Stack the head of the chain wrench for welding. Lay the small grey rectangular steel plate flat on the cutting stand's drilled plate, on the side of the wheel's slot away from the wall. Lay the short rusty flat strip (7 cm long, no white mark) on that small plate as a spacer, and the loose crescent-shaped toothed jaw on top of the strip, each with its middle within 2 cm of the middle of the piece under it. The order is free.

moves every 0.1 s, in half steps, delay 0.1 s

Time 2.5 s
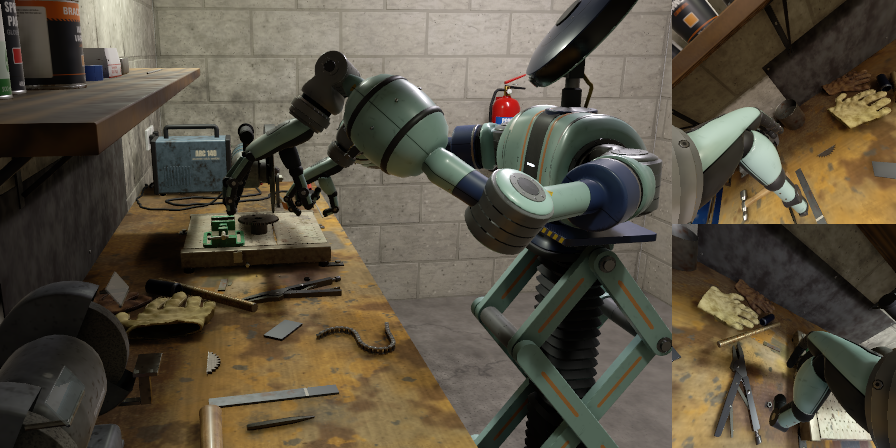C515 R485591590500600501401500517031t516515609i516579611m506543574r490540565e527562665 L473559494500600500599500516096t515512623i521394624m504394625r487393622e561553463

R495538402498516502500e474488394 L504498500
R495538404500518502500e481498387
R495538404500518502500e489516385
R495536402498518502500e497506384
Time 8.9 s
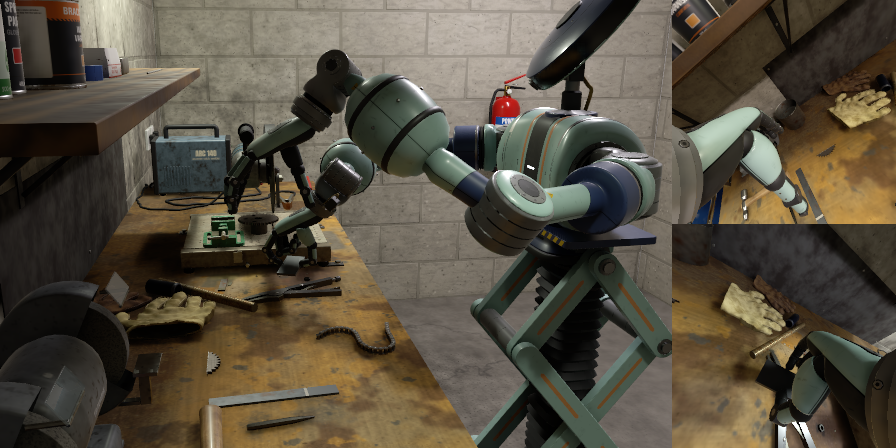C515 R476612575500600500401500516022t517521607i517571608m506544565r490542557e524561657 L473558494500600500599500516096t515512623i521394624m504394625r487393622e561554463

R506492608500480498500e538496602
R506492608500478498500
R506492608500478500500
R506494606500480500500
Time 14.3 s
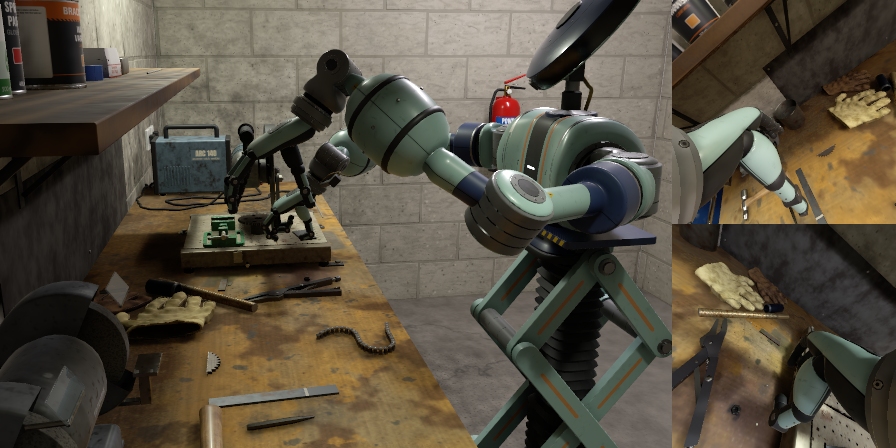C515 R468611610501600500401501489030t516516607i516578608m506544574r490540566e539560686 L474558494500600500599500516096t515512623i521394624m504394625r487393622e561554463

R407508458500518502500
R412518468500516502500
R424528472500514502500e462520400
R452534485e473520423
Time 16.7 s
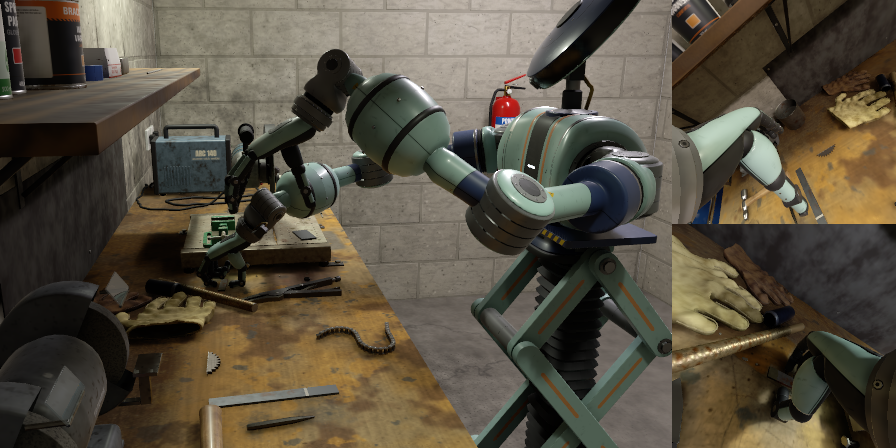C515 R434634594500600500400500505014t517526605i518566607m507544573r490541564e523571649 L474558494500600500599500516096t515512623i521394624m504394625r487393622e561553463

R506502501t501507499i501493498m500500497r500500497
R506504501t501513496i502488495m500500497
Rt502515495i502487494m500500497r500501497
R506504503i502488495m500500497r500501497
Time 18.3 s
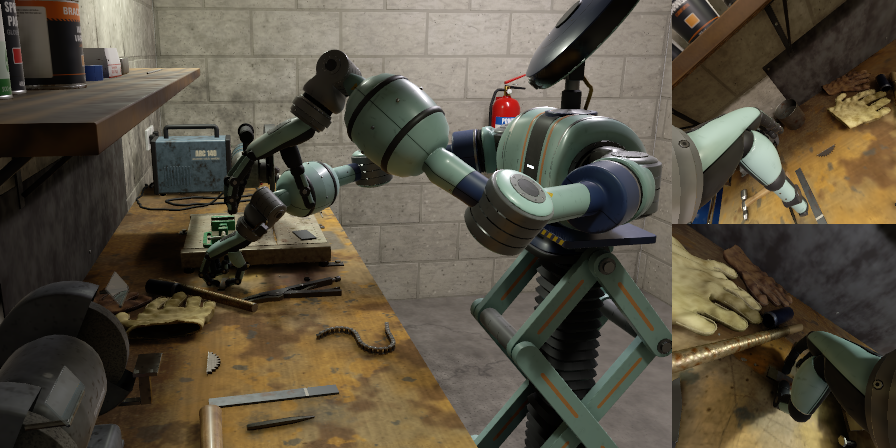C515 R434632594500600500400500504003t518534606i521560607m506545563r490542556e523571650 L473558494500600500599500516096t515512623i521394624m504394625r487393622e561554463

R510432503e494474487
R519422508e496464498
R543428521500494500500
R568448535500488498500t502517489i503487494
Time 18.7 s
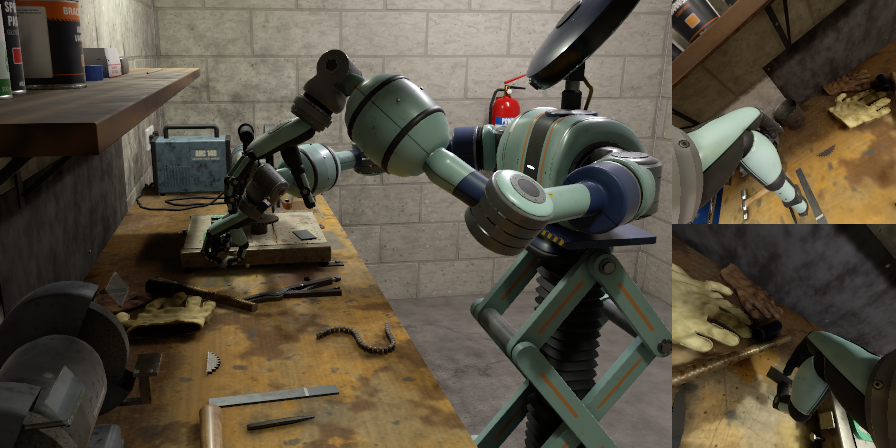C515 R438617596499600500400499503004t518532608i519556604m506545563r490543556e524562657 L473558494500600500599500516096t515512623i521394624m504394625r487393622e561554463

R586466547500486498500t502519488i502490497
R594480550500486498500t502520486i500497504
R596488551500484498500t501517489i499498506e541498580
R596490551500484498500t501517488i499498506
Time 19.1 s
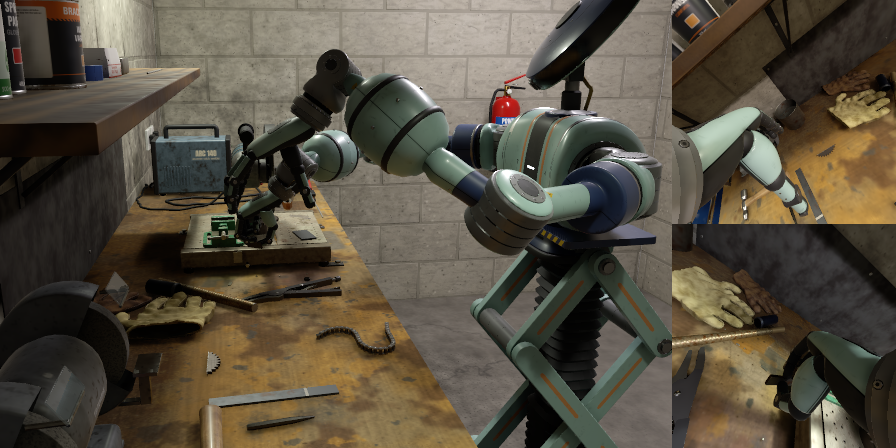C515 R454611605499600500400499494000t518534609i521547597m506545563r490543556e530561672 L473558495500600500599500516096t515512623i521394624m504394625r487393622e561554463

R593488558500484498500t502518487i500497505
R590490564500482498500t503520486i500497504m500500501
R579488574500482498500
R568488583500484498500t503521486i500497504r500499501
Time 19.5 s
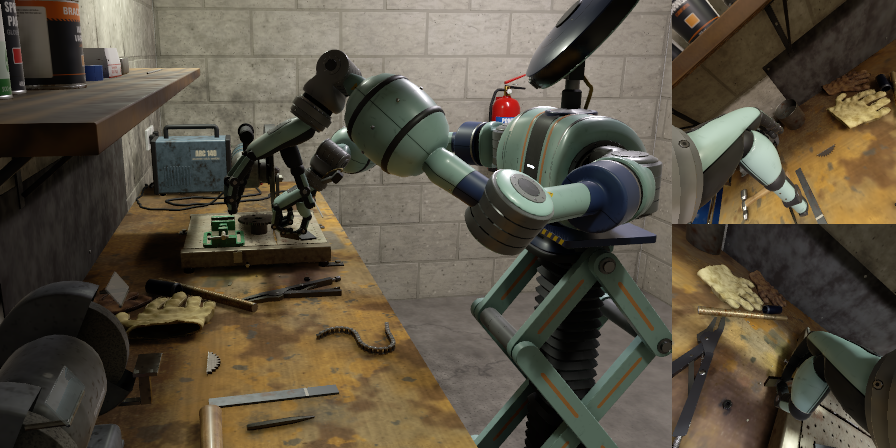C515 R473609618499600500402499481000t517534611i521545598m506544563r490543556e543559692 L473558494500600500599500516096t515512623i521394624m504394625r487393622e561553463

R543488594500486498500
R519488600500486498500t502522484i500496503
R501492599500486498500t503526482i501493501
R492498591500488498500t505526482i501494502m500501500r500501499
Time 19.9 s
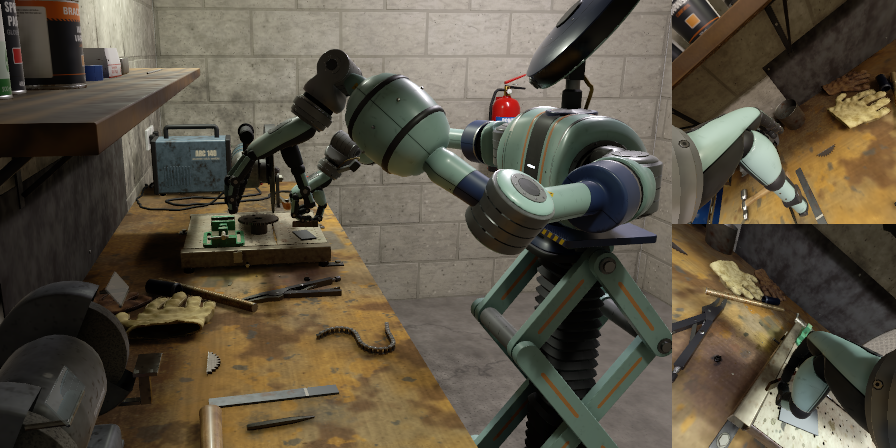C515 R479606638499600500404499471000t515537611i522541597m506544564r490542557e561558706 L474558494500600500599500516096t515512623i521394624m504394625r487393622e561553463

R492506567t506523484i500497504
R495512545500498500500t504519486i499501505
R498510520t504518487i499502505m500500501r500499501
hold
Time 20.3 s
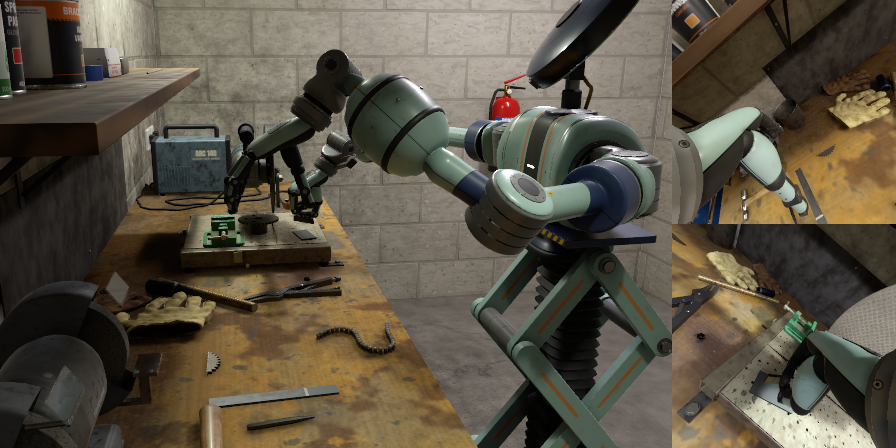C515 R477608651500600499406500467000t515540612i522538598m506545563r490543556e569558711 L473558494500600500599500516096t515512623i521394624m504394625r487393622e561553463

Rt505519485i500500503m500499501
R504498500
Rt506520484
R504500502500510500500
R506504501500520500500t506521483i500498502
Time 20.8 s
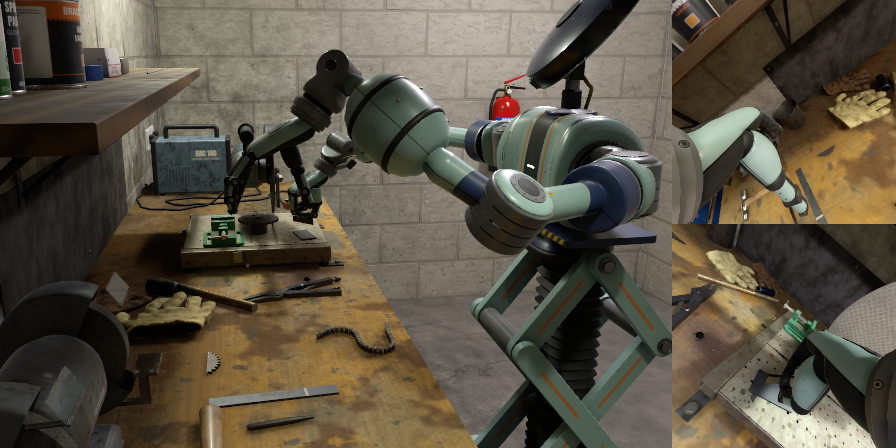C515 R477608651500600500406500467000t515540612i522539598m507544564r490542557e569559711 L473558494500600500599500516096t515512623i521394624m504394625r487393622e561553463

R508510501500528502500
R508512503500532502500t506522482m500501499
R508512503500534500500e472502487
R508512503500534500500t506523481i500497501r500501499e468500484
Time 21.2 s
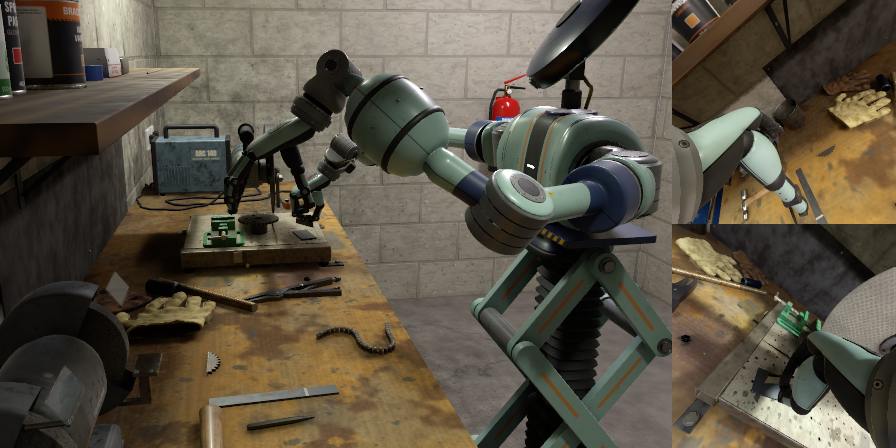C515 R478611651499600500401499485000t515541612i522538598m507544564r490542557e569559711 L473558494500600500599500516096t515512623i521394624m504394625r487393622e561553463

R508510501500528500500
R506512501500520500500
R504512502500510500500
R504514502
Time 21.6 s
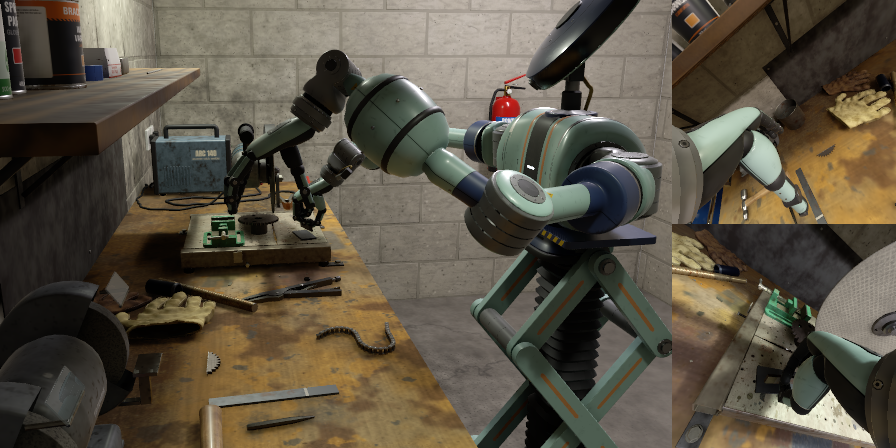C515 R479613652499600500400500506000t515541612i522538598m507545564r490543556e567559710 L473558494500600500599500516096t515512623i521394624m504394625r487393622e561554463

hold
hold
hold
R504502500t505520484i500500502
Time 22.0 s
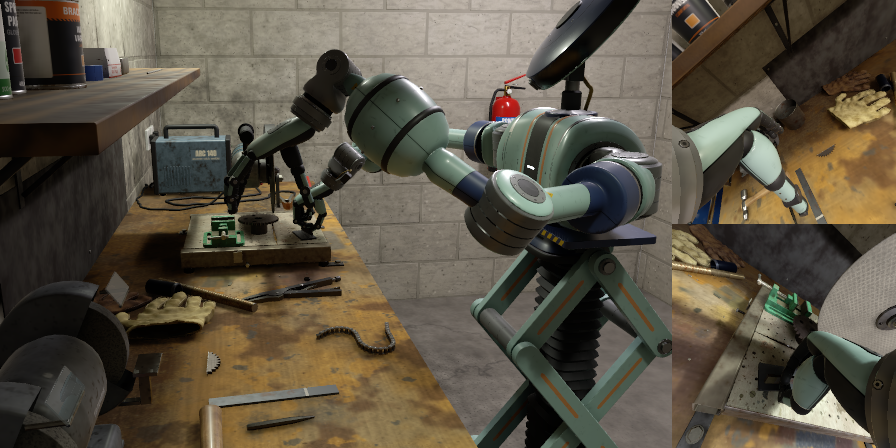C515 R479615652500600500400500507000t515541612i522538598m507545564r490543556e567560710 L473558494500600500599500516096t515512623i521394624m504394625r487393622e561554463

R502504502t504509490i498510507m500498503r500498504
Rt503494494i497518509m500497506r500498507
Rt503487495i496522509m500499505r500499507
R504500500i496520509m500500504r500499506
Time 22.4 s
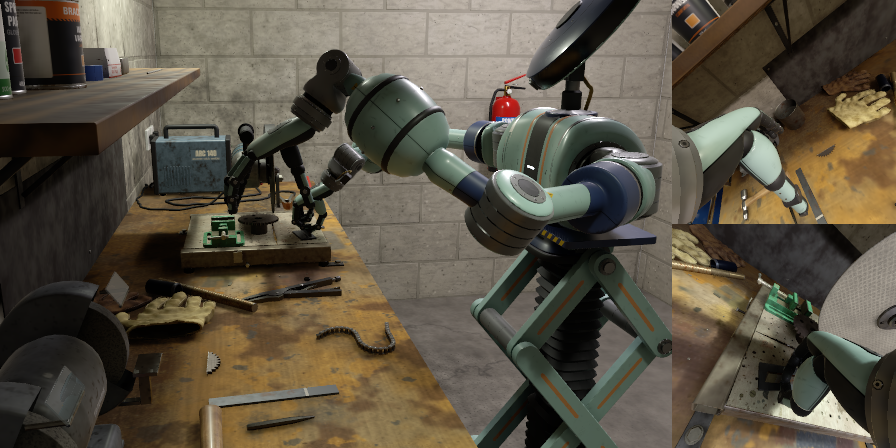C515 R479616652499600500400499507000t516538609i521546600m507543568r490541561e567560710 L473558494500600500599500516096t515512623i521394624m504394625r487393622e561554463

Ri497515505m500500502r500499504
Rm500500502
Rm500500504
Ri500501500
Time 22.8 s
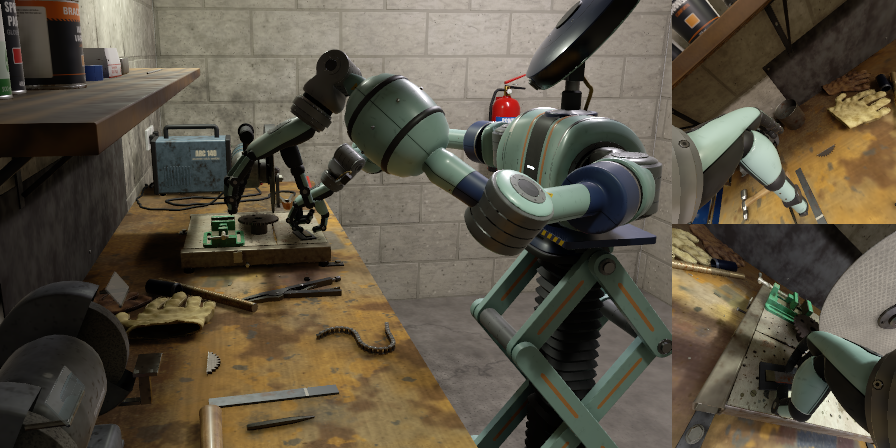C515 R479616652500600500400500507011t517528607i517566608m507543572r490540566e567560710 L473558494500600500599500516096t515512623i521394624m504394625r487393622e561554463

hold
hold
Lt505497501i500497499m500499500
Lt534476501i501487494m500492499r500497499
Lt557446489i503478488m500478495r499488496
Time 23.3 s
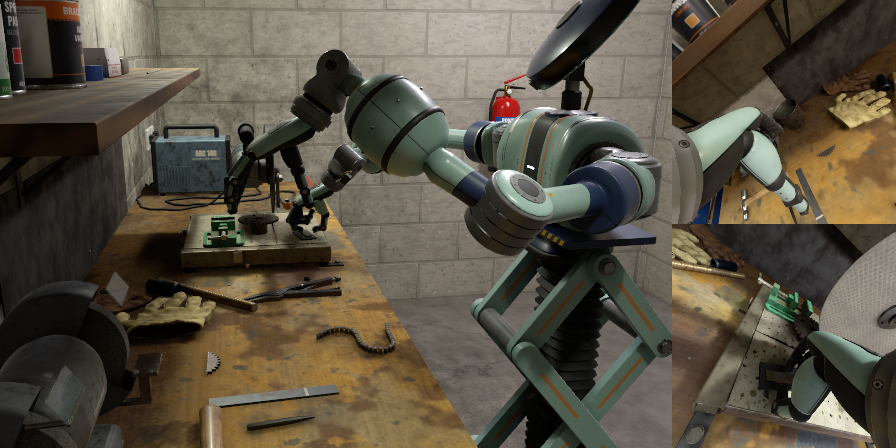C515 R479616652500600500400500507012t517528607i517566608m507543574r490540566e567560710 L473558494500600500599500516096t518510624i521393624m504393625r487393622e561554463

Lt553420469i505468477m500465486r497476488
Lt516412454i504474479m500468484r496473484
Lt485433461i503485486m500480486r497481487
Lm500490491r498488490
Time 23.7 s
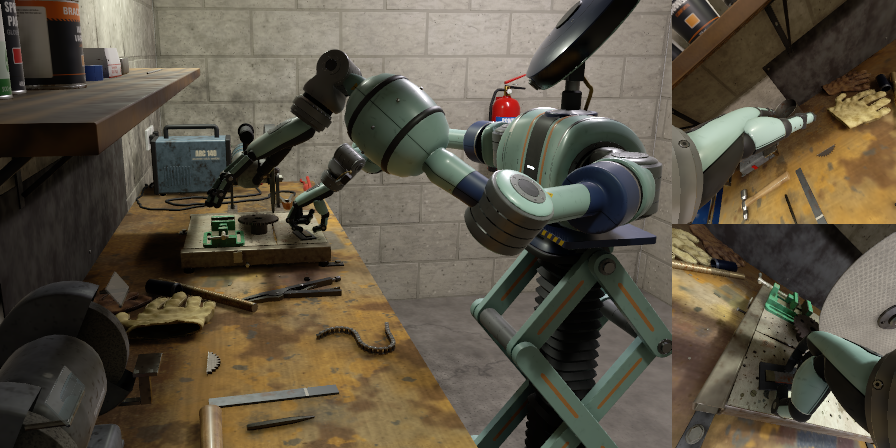C515 R479616652500600500400500507012t517528607i517566608m507543574r490540566e567560710 L473558494500600500599500516047t578420587i526360601m504356611r484367608e561554463

Lt486489496i501500500m500497496
Lt493501505i501508508m500518512r500506505
Lt493511513i502517515m501575517r502549520
Lt486517515i502524517m501605481r506594499
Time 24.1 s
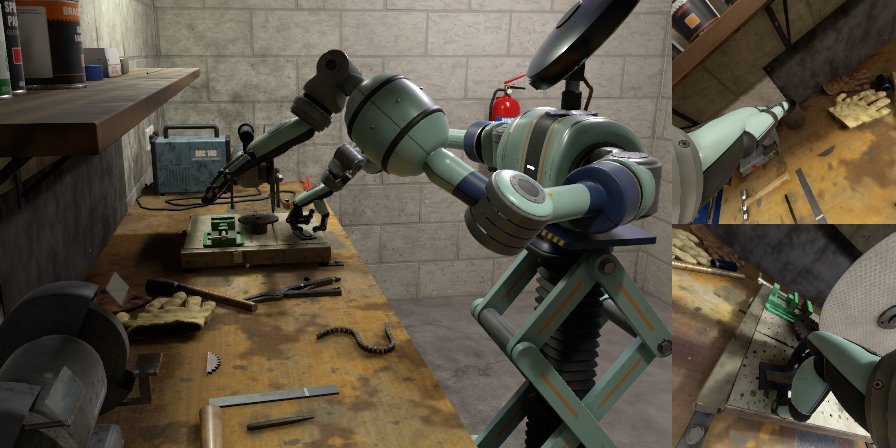C515 R479616652500600500400500507012t517528607i517566608m507543574r490540566e567560710 L473558494500600500599500516023t557400580i527363604m504362614r483364606e561554463

Lt477519512i501522513m501583445r507591452
Lt482513506i501514507m501536444r504553441
Lt489504500i500508504
Lt497503501m500500491
